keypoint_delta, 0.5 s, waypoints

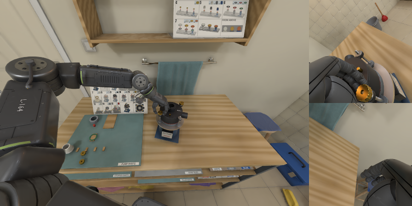R 478 231 146, 0 100 0, 31 0 95, 81, tips 13 -10 103, 18 89 104, 3 90 105, -11 90 102, -24 88 86. L 27 390 362, -3 100 0, -100 -3 2, 25, tips 13 -21 105, 20 -59 105, 5 -58 105, -8 -34 55, -18 -33 49. Base. Head 18 42. Camera 614, 0 67 74, 100 0 0

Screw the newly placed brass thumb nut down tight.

R501500500500501500500501500 L499498500534501455480499539t499500500i500500500m500500500r500500501l501500500
